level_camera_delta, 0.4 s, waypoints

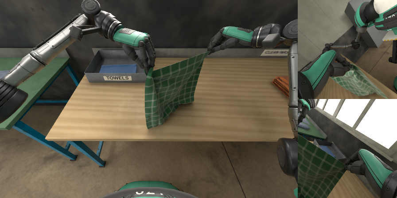R 254 225 466, -39 86 33, -53 -51 68, 0, tips 12 48 124, 23 50 126, 1 51 126, -13 47 121, -28 49 110. L -6 215 325, 42 88 -20, -79 47 39, 0, tips 14 -49 123, 22 -52 126, 6 -50 125, -13 -47 122, -27 -49 109. Base. Head 0 45. Camera 568, 0 74 67, 100 0 0

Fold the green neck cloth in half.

R486527522504500503501t508538479i495476488m503487492r500500500l500501500 L485523526501493501500t506467480i496523489m499510495r500500500l499499501 B500500500
